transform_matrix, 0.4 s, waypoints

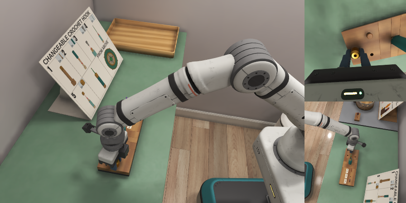R 699 37 845, -1 0 -100, -35 -94 1, 24. Camera 620 448 1590, -5 -68 -73, -100 1 5
matrix: 0.935 -0.354 -0.012 0.699 -0.354 -0.935 -0.002 0.037 -0.010 0.006 -1.000 0.845; gripper: 0.024

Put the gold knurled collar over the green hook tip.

matrix: 0.935 -0.354 -0.010 0.697 -0.354 -0.935 -0.002 0.013 -0.009 0.005 -1.000 0.970; gripper: 0.000
